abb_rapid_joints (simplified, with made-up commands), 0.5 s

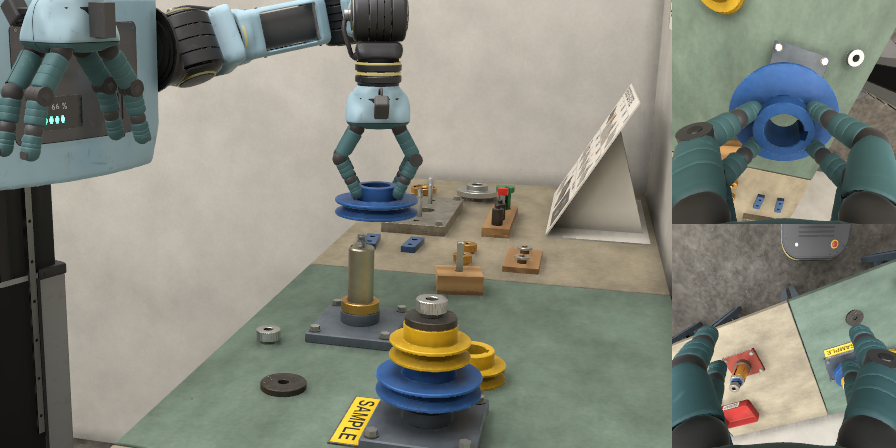R joints -14 132 39 123 -46 82 140, 355 -206 1173, 0 0 -100, 0 100 0, 112, tips 19 -66 131, 19 66 131, -19 66 131, -19 -66 131. L joints 116 67 -108 122 -79 89 -91, 402 249 1060, 1 0 -100, -82 -58 -1, 37, tips 19 27 130, 19 -27 131, -19 -27 131, -19 26 131. Torso joints 739. Base. Camera 1060 -793 1302, -55 80 -23, 82 57 1
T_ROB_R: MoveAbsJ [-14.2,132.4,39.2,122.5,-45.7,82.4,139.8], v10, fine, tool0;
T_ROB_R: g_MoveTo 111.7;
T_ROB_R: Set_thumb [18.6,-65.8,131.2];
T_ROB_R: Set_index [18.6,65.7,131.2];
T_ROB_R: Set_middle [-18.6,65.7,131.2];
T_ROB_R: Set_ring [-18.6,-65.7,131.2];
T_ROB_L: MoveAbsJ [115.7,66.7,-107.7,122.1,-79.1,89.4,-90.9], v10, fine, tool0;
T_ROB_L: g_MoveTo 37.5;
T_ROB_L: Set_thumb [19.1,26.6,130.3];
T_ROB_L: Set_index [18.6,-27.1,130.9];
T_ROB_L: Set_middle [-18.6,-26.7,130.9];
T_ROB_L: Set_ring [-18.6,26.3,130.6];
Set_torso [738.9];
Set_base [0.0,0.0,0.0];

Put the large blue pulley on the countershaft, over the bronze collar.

T_ROB_R: MoveAbsJ [-14.1,132.2,39.2,122.7,-45.7,82.4,139.8], v10, fine, tool0;
T_ROB_L: MoveAbsJ [115.0,67.1,-109.3,125.9,-80.2,87.2,-91.7], v60, fine, tool0;
T_ROB_L: g_MoveTo 22.9;
T_ROB_L: Set_thumb [18.3,3.5,122.1];
T_ROB_L: Set_index [18.6,9.1,114.5];
T_ROB_L: Set_middle [-18.6,9.4,114.5];
T_ROB_L: Set_ring [-18.6,-8.4,115.0];
